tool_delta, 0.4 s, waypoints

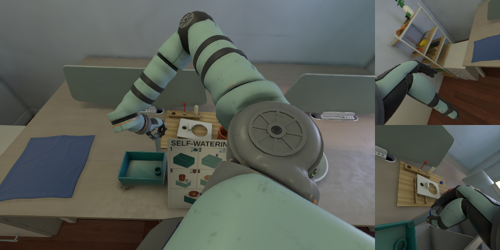R -106 523 403, 0 100 1, 72 0 70, 14, tips 13 25 104, 18 51 105, 3 50 105. L -546 92 -186, 0 100 0, 80 0 -59, 81, tips 13 10 103, 18 -89 104, 3 -90 105. Base. Head -54 48. Camera 1485, 2 75 66, 100 -3 0

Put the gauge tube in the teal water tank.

R466457509500499501486t502519494i499487495m501493497 L499500500500500500500 B500500500 E501500
